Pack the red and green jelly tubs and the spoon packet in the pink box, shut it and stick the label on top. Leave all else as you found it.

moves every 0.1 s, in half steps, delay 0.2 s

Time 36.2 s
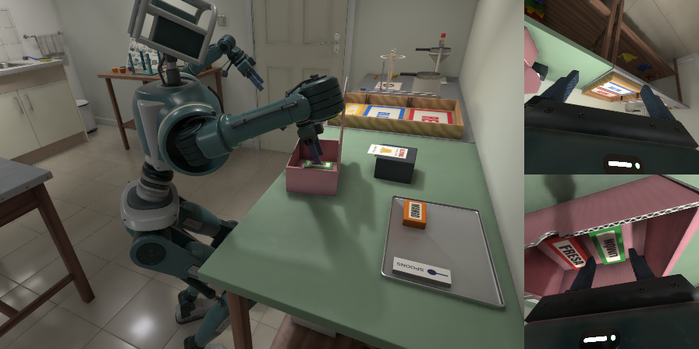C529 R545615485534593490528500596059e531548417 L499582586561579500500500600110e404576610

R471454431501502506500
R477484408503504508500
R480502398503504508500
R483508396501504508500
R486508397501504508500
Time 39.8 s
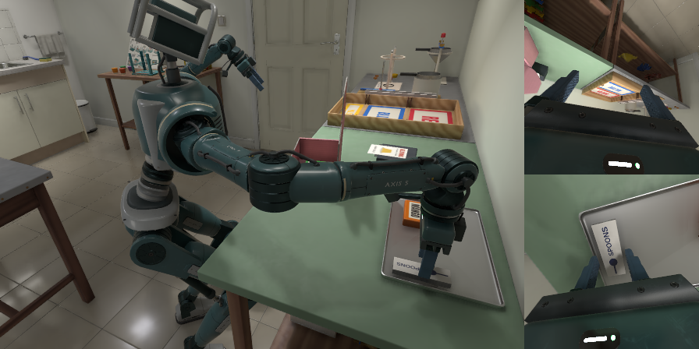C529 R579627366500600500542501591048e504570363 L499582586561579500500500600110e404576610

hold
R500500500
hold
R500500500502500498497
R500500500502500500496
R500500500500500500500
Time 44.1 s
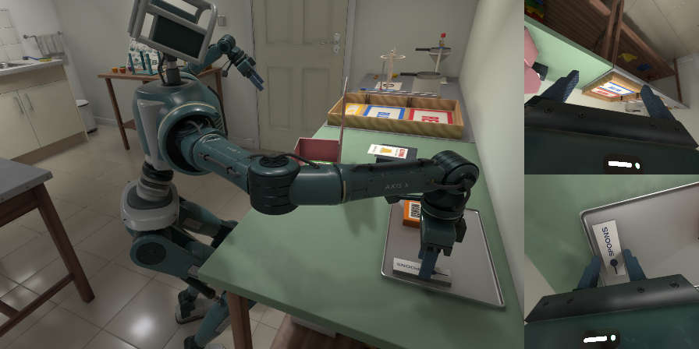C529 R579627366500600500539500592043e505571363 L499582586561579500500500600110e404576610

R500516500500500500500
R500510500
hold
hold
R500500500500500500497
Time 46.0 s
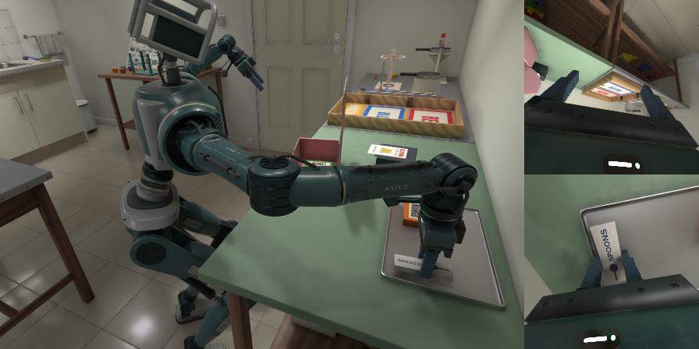C529 R578624367500600500532500595035e503570362 L499582586561579500500500600110e404576610

R439474572500468500500
R432486579502468502500
R432488581502468502500
R432488581502468502500
R430488581502468502500
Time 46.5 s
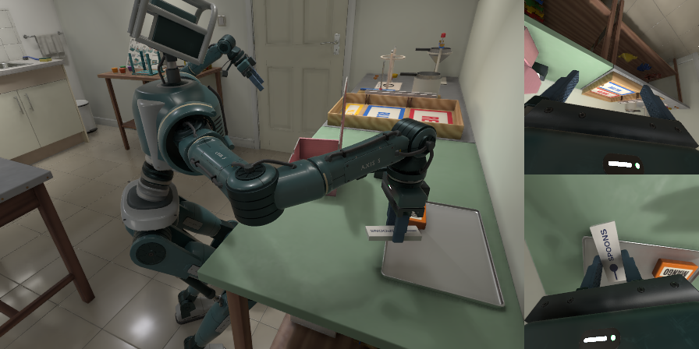C529 R563614384501600499500501600035e494572357 L499582586561579500500500600110e404576610

R428486581502468502500
R428484577502466502500
R427480572502464502500
R427476570502464500500
R435476570500464500500e513482508
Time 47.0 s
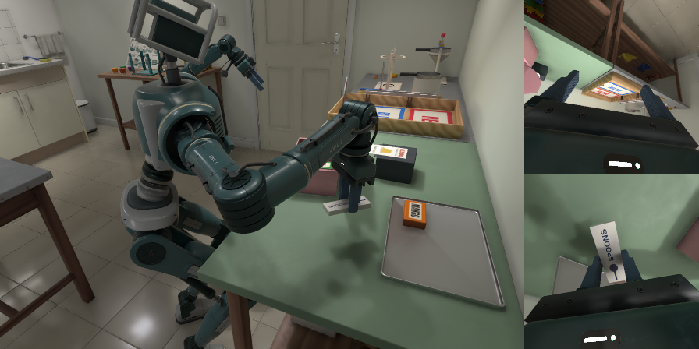C529 R544610406501600500469501595035e492573355 L499582586561579500500500600110e404576610

R448478569500464502500e526472516
R463480577502464502500
R480484586502464502500
R494488596502464502500
R508490602500464502500
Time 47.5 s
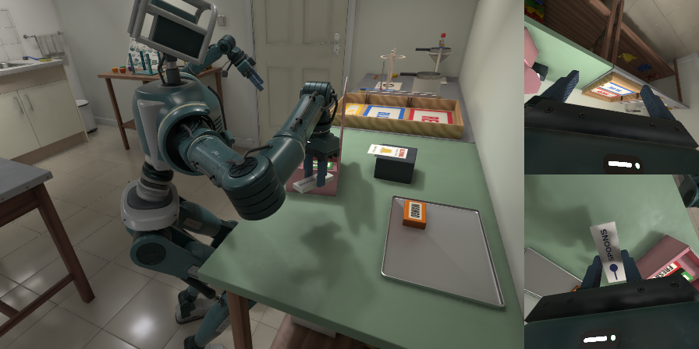C529 R530604426501600500438501579035e501565361 L499582586561579500500500600110e404576610

R515492603500466502500e573452579
R519494606502466500500e566456586
R521496606502466500500
R521498604502466500500
R529510597502466500500
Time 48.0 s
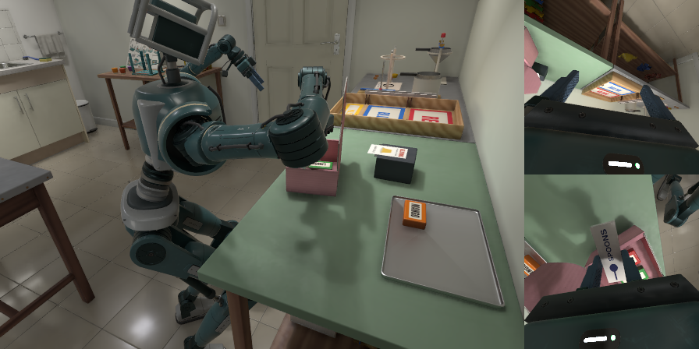C529 R532601454500600500416500554035e521553384 L499582586561579500500500600110e404576610

R532522585502470498500
R530532559500478498500
R526532530500488500500e514508530
R515520510502496500500
hold
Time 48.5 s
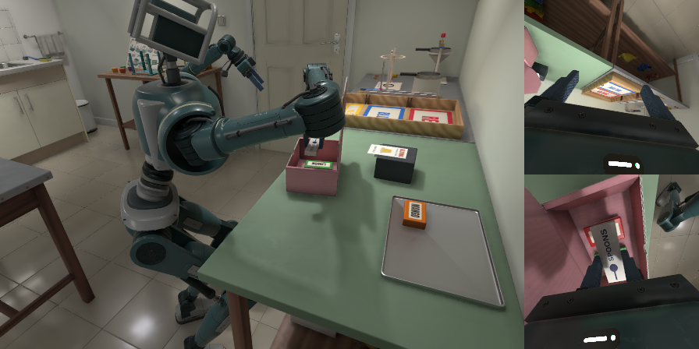C529 R539606476500600499404500529035e530553403 L499582586561579500500500600110e404576610

hold
R502500498
hold
hold
hold
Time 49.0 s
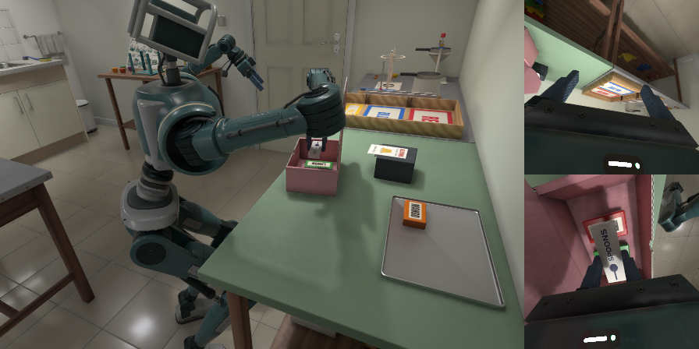C529 R541608477500600500404500528035e530554403 L499582586561579500500500600110e404576610

R498516500
R498534500498498500500
R500552500
R500560500
R498552498
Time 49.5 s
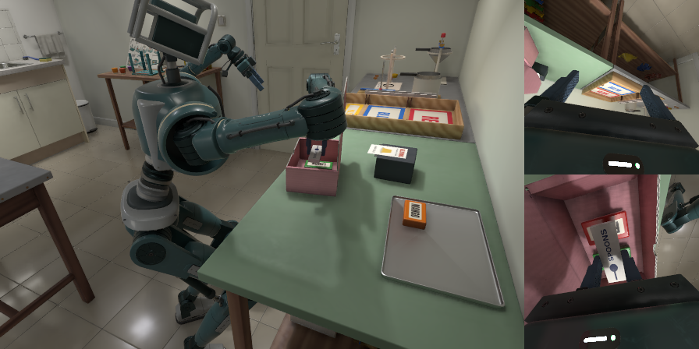C529 R541615477500600499404500528035e531557403 L499582586561579500500500600110e404576610

R500536500
R500526500
R500520500
hold
hold
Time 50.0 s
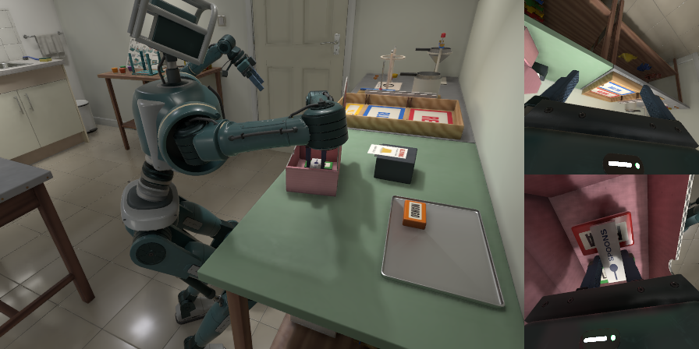C529 R541624476500600500404500528035e532561403 L499582586561579500500500600110e404576610

hold
R500500500
hold
hold
hold
R500500500500500500510
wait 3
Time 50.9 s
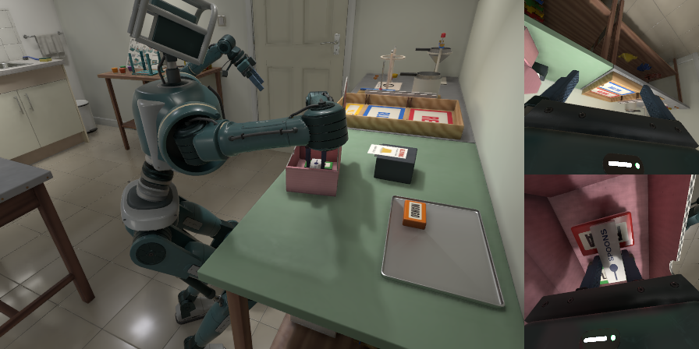C529 R541624477500600500404500528044e532561403 L499582586561579500500500600110e404576610

R500492500 L500502500499502496500
R500474500 L502504498497510490500
R496450497 L503506496495518481500
R483430493 L505508495494522475500
R462424484 L505510495494522473500
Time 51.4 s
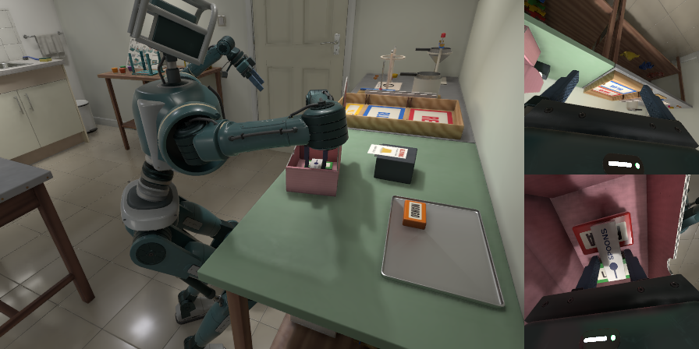C529 R540620476500600500404500528045e532559403 L499583586566575495506501600110e403584609

R437436473e478464469 L503510494492524473500
R422450467 L503510494492524473500
R416456466 L503510496492524473500
R414458465 L501510494492524473500
R414458465 L501508494494524473500
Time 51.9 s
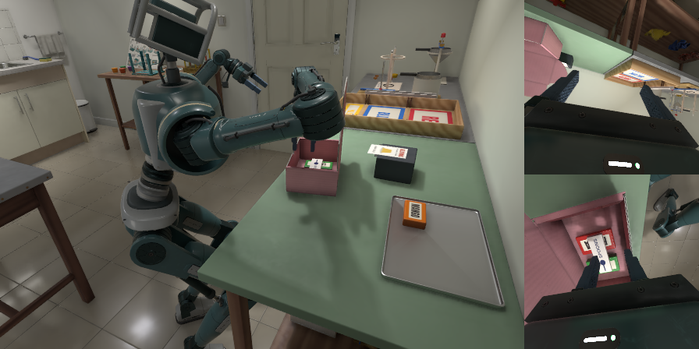C529 R525603470501600500404501528045e526551395 L500585584580555474529504596110e401607602

R424462469e477474478 L501508494494524475500
R445472478e480476485 L501506496493520477500
R466484487 L500506498496514483500
R483494493 L500502498499508492500
hold
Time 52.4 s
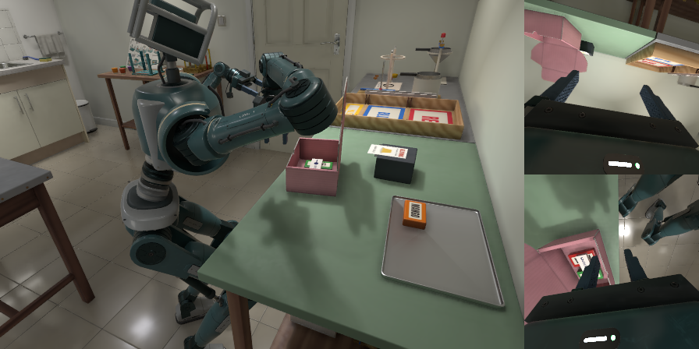C529 R506593462501600500404501528045e521545389 L500587583583532454549501587110e403622594

R500500500
hold
B500501499
B500504495
B500508489
B500513482
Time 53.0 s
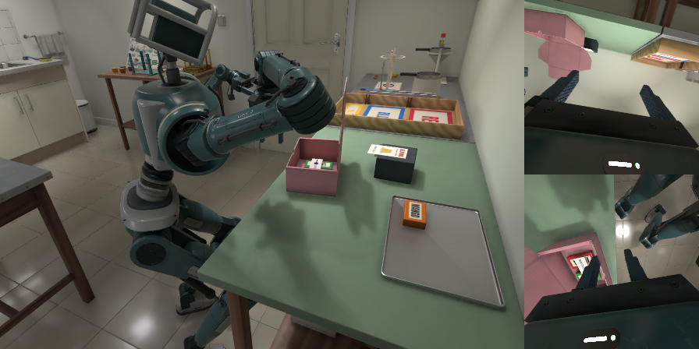C529 R505593462500600500404500528045e520545389 L500587583582531452551500586110e403622595

B499518476
B499523471
B500527466
B500530461
B500532458
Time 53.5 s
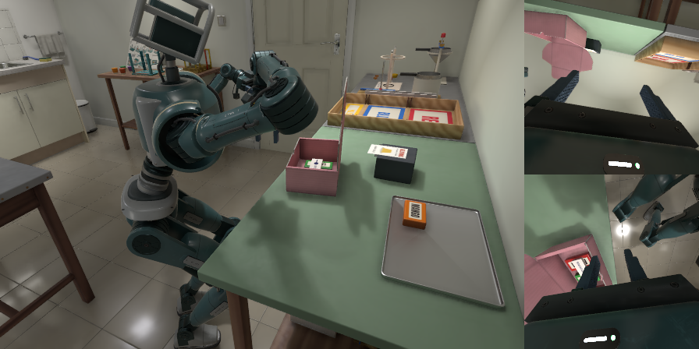C529 R500593464500600500407500536045e508545391 L506587585578531445558500581110e412622607

B500534455
B500536453
B500536453
B500536454
B501535455
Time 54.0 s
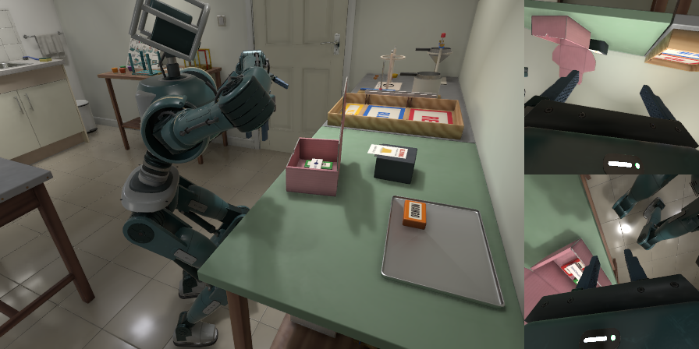C529 R492593471500600500414500551045e487545397 L519587589567531432571500570110e430622627

B501534456
B500531459
R500500500 B500529462
B500525466
B500521472
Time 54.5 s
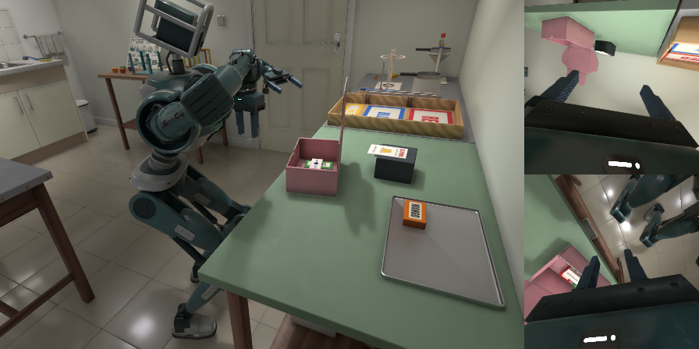C529 R486593478500600500424500565045e468545407 L532587590555531422582500557110e450622642

B499517478
B499512484
B500507491
hold
hold
